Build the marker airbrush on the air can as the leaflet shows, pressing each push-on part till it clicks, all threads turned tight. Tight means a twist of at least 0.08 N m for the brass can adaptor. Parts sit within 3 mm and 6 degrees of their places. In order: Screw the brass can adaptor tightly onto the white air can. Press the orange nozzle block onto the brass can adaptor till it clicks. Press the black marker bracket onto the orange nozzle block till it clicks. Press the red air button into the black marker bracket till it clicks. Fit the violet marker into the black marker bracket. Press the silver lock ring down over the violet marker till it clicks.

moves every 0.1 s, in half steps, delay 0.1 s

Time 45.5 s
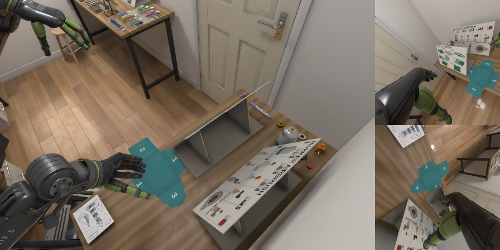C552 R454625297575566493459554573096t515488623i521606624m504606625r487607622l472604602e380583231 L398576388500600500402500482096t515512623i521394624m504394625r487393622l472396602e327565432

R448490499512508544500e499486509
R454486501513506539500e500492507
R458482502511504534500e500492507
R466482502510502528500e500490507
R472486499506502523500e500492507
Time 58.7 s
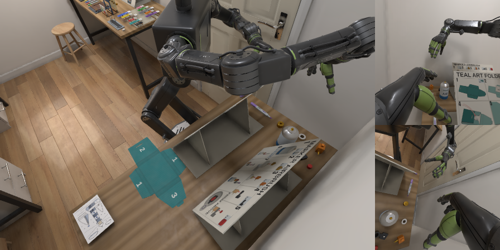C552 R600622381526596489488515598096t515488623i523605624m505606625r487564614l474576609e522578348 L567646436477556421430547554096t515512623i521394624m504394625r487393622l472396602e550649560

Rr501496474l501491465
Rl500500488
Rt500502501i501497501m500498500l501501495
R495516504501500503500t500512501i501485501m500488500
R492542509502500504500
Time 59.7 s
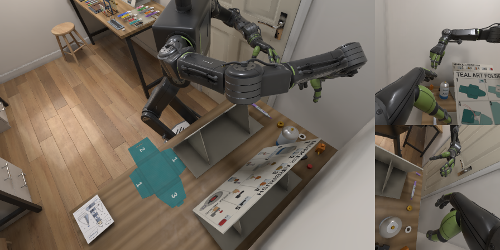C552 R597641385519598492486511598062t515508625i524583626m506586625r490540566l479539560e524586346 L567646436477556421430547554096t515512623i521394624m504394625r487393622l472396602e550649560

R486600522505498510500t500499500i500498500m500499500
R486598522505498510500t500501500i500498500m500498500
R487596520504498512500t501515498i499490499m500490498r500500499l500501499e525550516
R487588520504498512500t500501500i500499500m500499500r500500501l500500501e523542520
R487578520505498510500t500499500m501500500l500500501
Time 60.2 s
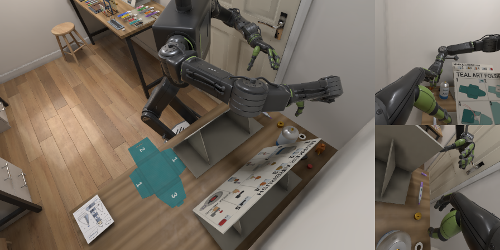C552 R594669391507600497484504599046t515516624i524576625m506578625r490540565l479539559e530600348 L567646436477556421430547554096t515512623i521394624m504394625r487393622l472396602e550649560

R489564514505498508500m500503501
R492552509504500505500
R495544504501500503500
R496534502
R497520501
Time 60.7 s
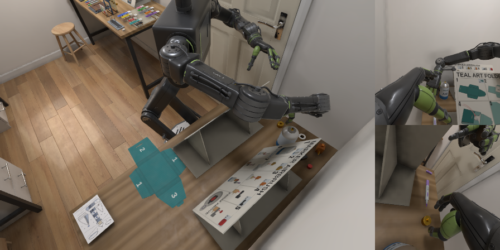C552 R592687394500600500483500599047t515516624i524577626m506578625r490540566l478539560e534611352 L567646436477556421430547554096t515512623i521394624m504394625r487393622l472396602e550650560

hold
hold
hold
hold
R497514498e507506507
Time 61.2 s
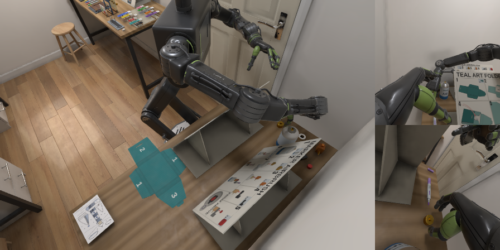C552 R591690394500600500483500599048t515516624i524577626m506578625r490540566l478539560e534613352 L567646436477556421430547554096t515512623i521394624m504394625r487393622l472396602e550650560

R496528495e505512508
R497532498
R498528499t500506500i500494500m500495500
R498520499
R497514501t500506500i500494500m500495500
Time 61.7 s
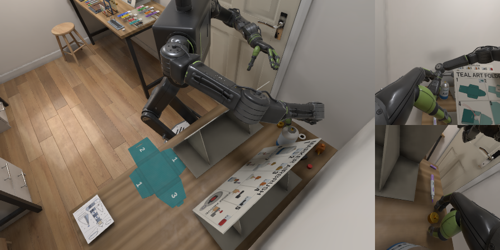C552 R591697393500600500483500599042t515518624i524574626m506576625r490540566l478539560e535616354 L567646436477556421430547554096t515512623i521394624m504394625r487393622l472396602e550649560

R497508501t500505500i500494500m500495500
Ri500494500m500495500
Rt499504500i500494500m500495500
Rt499504500i500499500m500495500
Rt500505500m500495500
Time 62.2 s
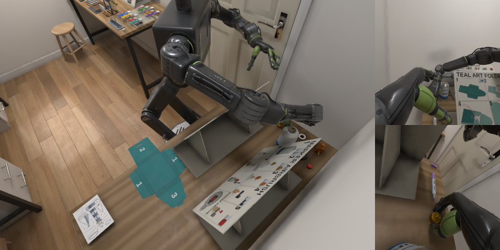C552 R591699393500600500483500599027t515525625i524566626m506568625r490540566l478539560e535618354 L567646436477556421430547554096t515512623i521394624m504394625r487393622l472396602e550649560

Rt500501500m500495500
Rt500504499i500496499m500498499l501500499
Rt501509498i499493499m500496498r500500498l501500498
R498494499t501515496i499491498m500494497r500500497l501500497
R497474501t501513497i499494499m500495498
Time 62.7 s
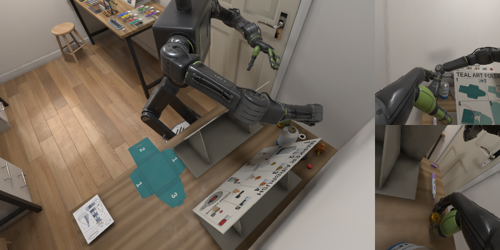C552 R591699393500600500483500599023t515527625i524564626m506566625r490540565l479539559e535618354 L567646436477556421430547554096t515512623i521394624m504394625r487393622l472396602e550649560

R497448501t501510497i499495498m500496498r500500497l501500497
R500422500501504498500r500500497e494454484
R500404500502508501500m500495498l501500498e486442481 L498500496t500496501i500505501m500505500r500505500l500503502
R499394494502514501500t501511497r500500497l500500498 L503510481503496502500
R498394489502520504500t501513497i499494499m500494498l500500498e475446476 L509524461508492505500m500505500r500505500l500503502
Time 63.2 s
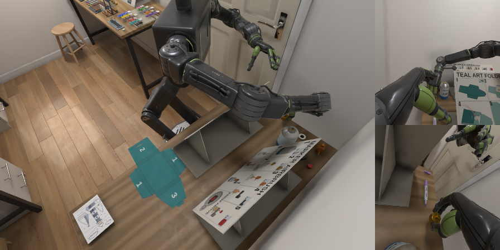C552 R591680393500600501487499599023t515527624i524564625m506566625r490540561l480539555e532608350 L567646435477557421430546554096t515510624i521398625m504396625r488396622l472397603e550649560

R492408464502528508500t501514497r500500497l500500498e467448474 L518534443510492511500t500494501i500502500m500500501
R489424440501532510500i499493498l500501498 L526540431507492514500t500499500i500501500m500501500
R485438424501534510500t500513497r500501498 L534542426507494519500
R484448418500534507500 L540542424505496522500i500499500
R488462427497532501500e454480472 L546540425500496526500
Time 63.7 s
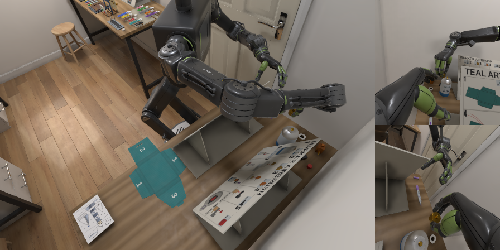C552 R589659379494600503516498599022t515528624i524564625m506566625r491540558l479540552e522596342 L574657418474559423421532552092t515507624i521400625m504400625r488399622l472399604e554661541

R492476442495526492500t501513496r499501499l500501499e454486475 L550538427499498528500
R495502463495516490500e469498482 L552536431497500527500
R499526480495510492500 L554536432497500527500
R500536493r500502499l500501500 L557536434498502525500
R498530499 L558534437499504521500
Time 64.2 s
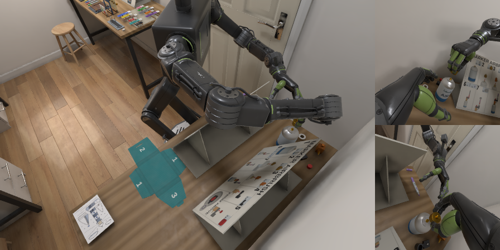C552 R588659367499600500534500594022t515528624i524564625m506566625r490541557l478541551e511594336 L588668397459549423415511552092t515507624i521399625m504400625r488399622l472399604e562660521

R499516502499500497500 L551530443499506516500
L540526450500508512500
L521522456498506506500
R498496503500500500500 L502518463499502504500
R498496503 L491516470
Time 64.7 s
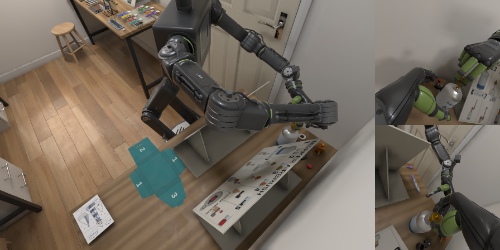C552 R588663366501600500534500594022t515528624i524564625m506566625r490543556l478542551e511597335 L598676382448542426418501558092t515507624i521399625m504400625r488399622l472399604e567654501

L489510481500500500500
L492506490
hold
L498496503
hold
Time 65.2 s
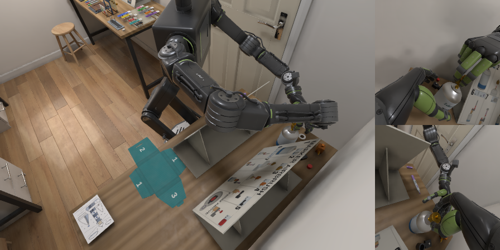C552 R588663367500600500534500594022t515528624i524564625m506566625r490543556l478542551e511597335 L596679378447542426418500558092t515507624i521399625m504400625r488399622l472399604e565655495

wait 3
R498496503
R498496506 L499496504
hold
hold
L498496503
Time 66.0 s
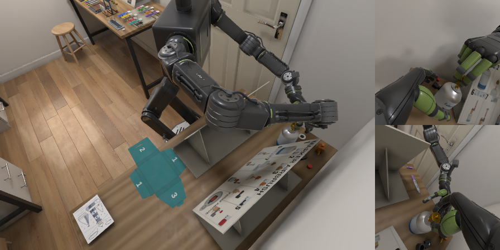C552 R588663367500600500534500594022t515528624i524564625m506566625r490543556l478542551e511597335 L596678378448542426418500558092t515507624i521399625m504400625r488399622l472399604e566655495

hold
L492504497
L485516486
L478522476
L475522472
L477520473e489502469
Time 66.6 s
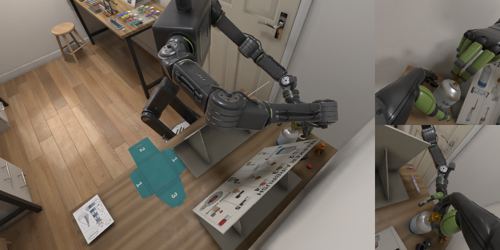C552 R588663367500600500534500594022t515528624i524564625m506566625r490543556l478542551e511597335 L593682374447542426418500558092t515507624i521399625m504400625r488399622l472399604e564656492

L480514475e497494475
L483508482t500494500i500505500m500505500r500505500l500504502e500492478
L485506486e498492482
L489504491t500494500i500505500m500505500r500505500e500494486
Lt500495500i500505500m500505500r500505500l501503501e503494492
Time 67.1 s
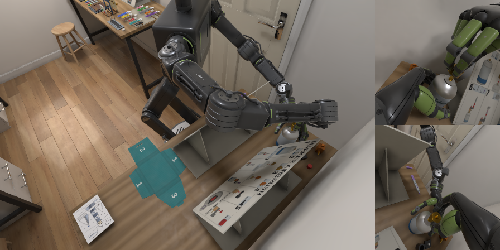C552 R588662367500600500534500594022t515528624i524564625m506566625r490543556l478542551e511597335 L589686368447542426419500558082t515502624i521404625m504404625r488404622l472403606e562656486

Rt502513497m500493498 Lt499494500i500505500m500505500r500505500l501503501
R499496502 Lt500494500i500505500m500505500r500505500
L498498503t500494500i500505500m500505500r500505500l500507502e504492498
Lt500495500i500505500m500505500r500505500l500511502e507490497
Lt500495500i500505500m500505500r500505500l500510502
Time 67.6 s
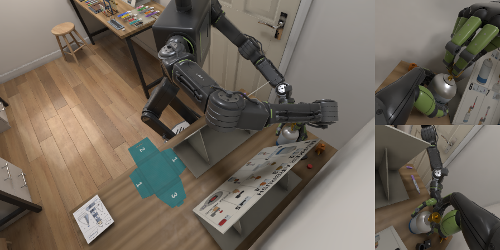C552 R588662367500600500534500594022t515527624i524564625m506566625r490543556l478542551e511597335 L588687368448542426418500558067t515493624i521412625m504411625r488411622l473409608e563654486

Lt500495500i500505500m500505500r500505500l500507501
Lt500501500i500505500m500505500r500505500l500505500
Lt500497500i500502500m500501500r500505500l500501500
Lt500488500i500504500m500502500r500501500
Lt501478498i500507499m500503499r500501500
Re501518498 Lt501476497i500509499m500504499r500502500
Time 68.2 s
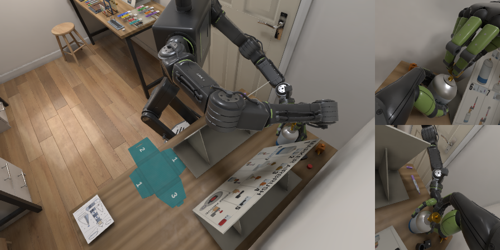C552 R588663367500600500534500594022t515527624i524564625m506566625r490543556l478542551e511597335 L589687368448542426418500558061t515493624i521417625m504416625r488417622l472418609e564654486

Re496532495 Li500511499m500506499l500501500
Re498532496 Lm500507499l500502500
Re499530497 Li500512499
R498498503e499532497
hold
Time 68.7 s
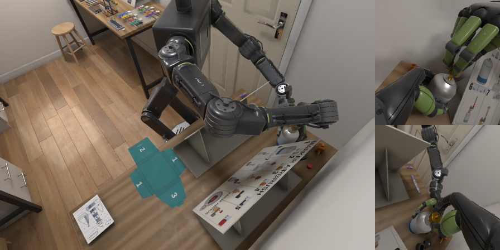C552 R588663367500600500534500594022t515527624i524564625m506566625r490543556l478542551e510603334 L588687368448542426418500558059t516490624i521416625m504415625r487416622l472420609e564654486

hold
hold
R498502503501500503500
R496510502
R496510502
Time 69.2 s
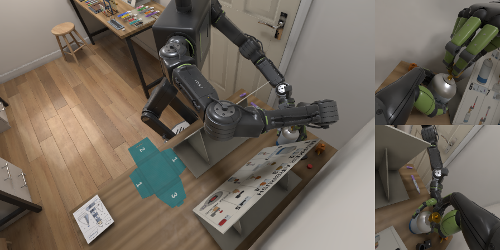C552 R588663367499600500534500594022t515527624i524564625m506566625r490543556l478542551e510605334 L588687368448542426418500558059t516490624i521416625m504415625r487416622l472420609e564654486

R496506502
R498506503
R498504503
Lt499479497
R499498502
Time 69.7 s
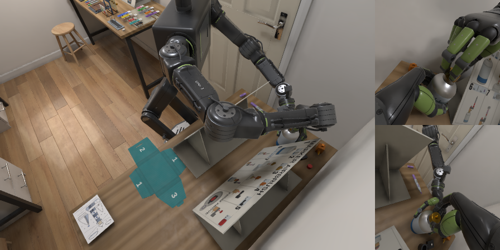C552 R588666367499600500534500594022t515527624i524564625m506566625r490543556l478542551e510607334 L588687368448542426418500558059t516490624i521416625m504415625r487416622l472420609e564654486

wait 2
R498498503
R498500503
R498500503t500513496
R498500503499508502500
R499500502499542502500
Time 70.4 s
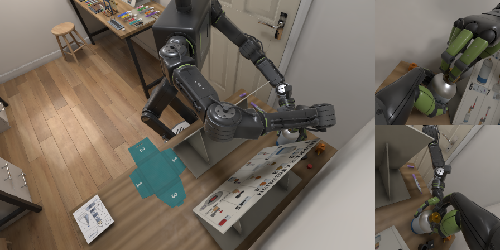C552 R587666367499600500534500594022t515527624i524564625m506565625r490543556l478542551e510607334 L588687368448542426418500558059t515490624i521416625m504415625r487416622l472420609e564654486

R500498500498576499500
R498498499498582499500e454472482
R498498499500574500500
R500498500500570500500e477464495
R500498500500566500500
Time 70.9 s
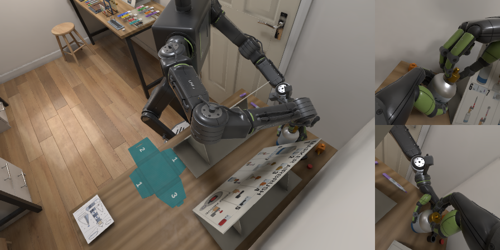C552 R588666366499600500580501560022t515527624i524564625m506565625r490543556l478542551e500602330 L588687368448542426418500558059t515489624i521416625m504415625r487416622l472420609e563653486

R497500501500564500500e496490499
R497500501500562500500
R498500499500568500500
R498500499499574502500
R500500500499580502500
